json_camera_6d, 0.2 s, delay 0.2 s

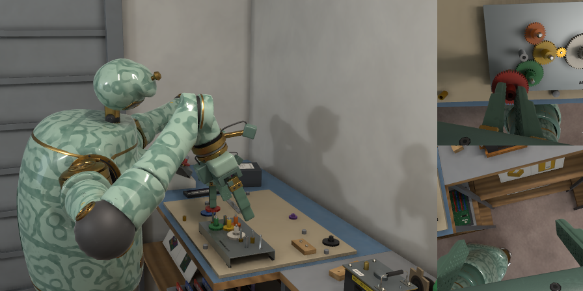R 35 118 1037, 38 85 35, 34 23 -91, 110. L -19 179 1604, 0 97 24, 9 24 -97, 12. Base. Camera 680, 0 -97 -24
{"right": {"position": [0.035, 0.118, 1.037], "rotation": [0.858, -0.471, 0.205, 0.342, 0.225, -0.912], "gripper": 0.110}, "left": {"position": [-0.019, 0.179, 1.604], "rotation": [0.996, -0.025, 0.091, 0.094, 0.238, -0.967], "gripper": 0.012}, "base": [0.000, 0.000, 0.000]}

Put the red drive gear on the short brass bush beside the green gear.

{"right": {"position": [0.036, 0.118, 1.037], "rotation": [0.858, -0.471, 0.205, 0.342, 0.225, -0.912], "gripper": 0.110}, "left": {"position": [-0.019, 0.187, 1.606], "rotation": [0.996, -0.025, 0.090, 0.093, 0.238, -0.967], "gripper": 0.000}, "base": [0.000, 0.000, 0.000]}
